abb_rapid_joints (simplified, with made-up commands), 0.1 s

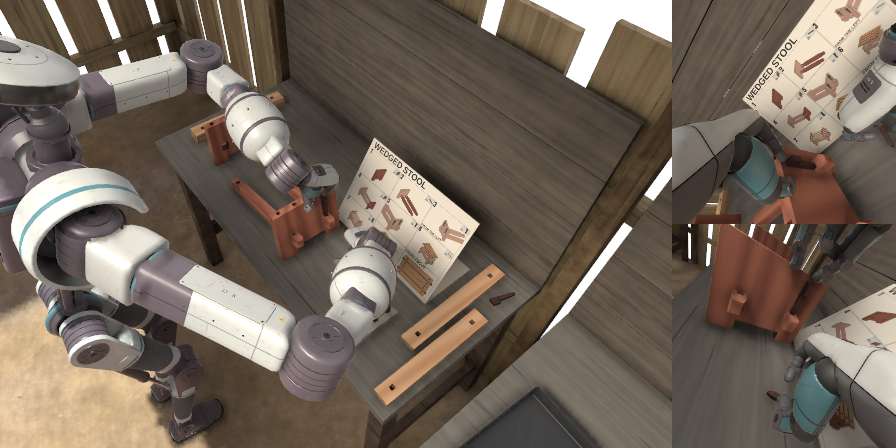R joints 83 65 -97 99 104 -35 -45, 618 -305 38, -1 0 -100, 44 90 0, 12, tips 24 36 134, 26 81 136, 9 54 93. L joints 96 9 -97 105 42 -103 88, 607 -142 196, 1 30 -96, -100 0 -1, 16, tips 22 -33 153, 23 -83 155, 9 -55 90. Torso joints 531. Base. Camera 53 -945 1323, 37 48 -79, 79 -61 0
T_ROB_R: MoveAbsJ [83.1,65.1,-96.7,98.6,104.1,-35.1,-45.3], v10, fine, tool0;
T_ROB_R: g_MoveTo 11.5;
T_ROB_R: Set_thumb [24.1,35.6,133.5];
T_ROB_R: Set_index [26.0,80.9,135.5];
T_ROB_R: Set_middle [8.7,54.2,93.2];
T_ROB_L: MoveAbsJ [95.6,9.3,-96.7,104.8,42.3,-103.3,88.1], v10, fine, tool0;
T_ROB_L: g_MoveTo 15.7;
T_ROB_L: Set_thumb [21.7,-33.1,153.2];
T_ROB_L: Set_index [23.0,-83.2,154.9];
T_ROB_L: Set_middle [8.8,-55.1,90.2];
Set_torso [531.4];
Set_base [0.0,0.0,0.0];

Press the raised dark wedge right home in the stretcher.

T_ROB_R: g_MoveTo 11.7;
T_ROB_R: Set_thumb [24.0,35.8,133.6];
T_ROB_R: Set_index [25.9,80.4,135.9];
T_ROB_R: Set_middle [8.7,54.2,93.3];
T_ROB_L: MoveAbsJ [95.6,9.2,-96.5,105.0,42.6,-103.4,88.0], v30, fine, tool0;
T_ROB_L: g_MoveTo 16.2;
T_ROB_L: Set_thumb [22.1,-32.8,153.1];
T_ROB_L: Set_index [23.3,-82.9,154.7];
T_ROB_L: Set_middle [8.8,-54.6,92.7];
